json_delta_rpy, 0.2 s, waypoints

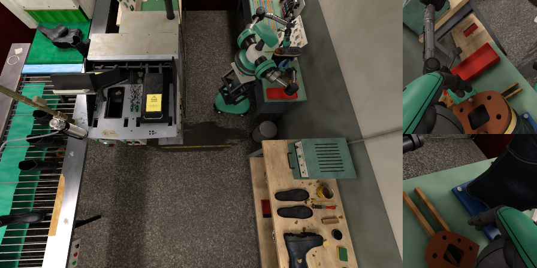R 396 -152 833, 0 0 -100, -3 100 0, 93, tips 15 -7 124, 24 101 126, 6 101 126, -10 40 66, -21 39 60. L 393 8 1059, 0 -2 -100, 33 94 -2, 89, tips 15 5 124, 24 -99 125, 6 -99 125, -10 -40 63, -21 -39 59. Base. Camera -930 -908 2448, 11 25 -96, 93 -38 1

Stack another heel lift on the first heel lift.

{"right": {"thumb": {"thumb_x": 0.0, "thumb_y": 0.1, "thumb_z": -0.4}, "index": {"index_x": 0.1, "index_y": 2.5, "index_z": -1.1}, "middle": {"middle_x": 0.0, "middle_y": 0.3, "middle_z": -0.3}, "ring": {"ring_x": -0.1, "ring_y": -0.2, "ring_z": 0.5}, "little": {"little_x": 0.1, "little_y": 0.1, "little_z": 0.4}}, "left": {"position": {"x": 0.1, "y": 0.0, "z": 1.3}, "grip": 0.93, "thumb": {"thumb_x": 0.0, "thumb_y": 0.1, "thumb_z": 0.0}, "index": {"index_x": -0.1, "index_y": -0.7, "index_z": -0.1}, "middle": {"middle_x": -0.1, "middle_y": 0.7, "middle_z": 0.0}, "ring": {"ring_x": 0.0, "ring_y": 0.0, "ring_z": 1.6}, "little": {"little_x": 0.2, "little_y": -0.6, "little_z": -0.3}}, "base": {"forward": 0.0, "left": 0.1, "turn_left": 0.0}}
